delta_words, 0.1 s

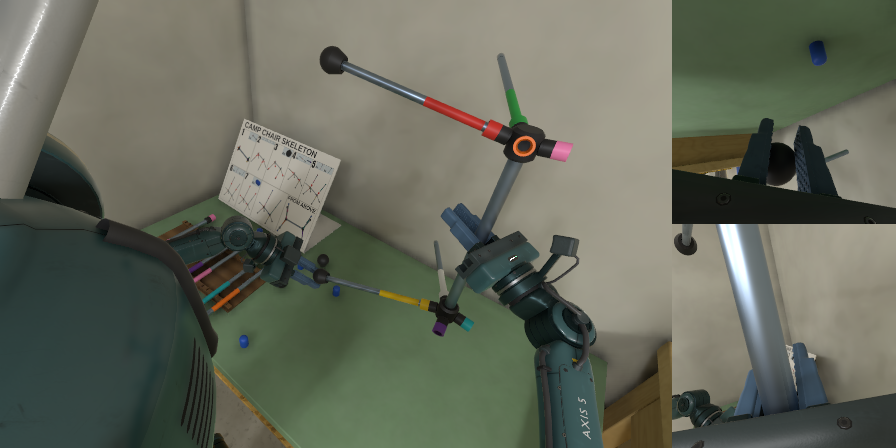R 220 289 416, -50 -25 83, 86 -2 51, 18. L -1 556 502, 79 61 2, 23 -33 92, 21. Base. Camera 677, 5 61 79, 100 -8 0

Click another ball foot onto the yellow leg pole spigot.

R left 8 down 7 away 3 tipaway 0 close 18 L right 8 up 10 near 5 tipnear 3 cw 1 close 2 B500500500
